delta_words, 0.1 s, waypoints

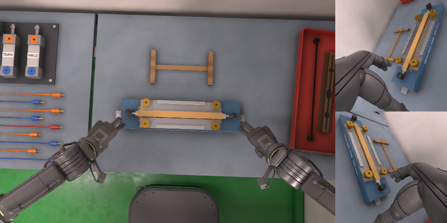R 242 1063 27, 0 100 0, -55 0 84, 81, tips 13 -10 103, 20 89 104, 5 89 105, -8 34 56, -18 33 50. L -168 1063 41, 0 100 1, -60 1 -80, 81, tips 13 10 103, 20 -89 104, 5 -90 106, -8 -33 55, -18 -33 50. Base. Camera 1240, 0 99 11, 100 0 0

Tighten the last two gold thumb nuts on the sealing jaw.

done
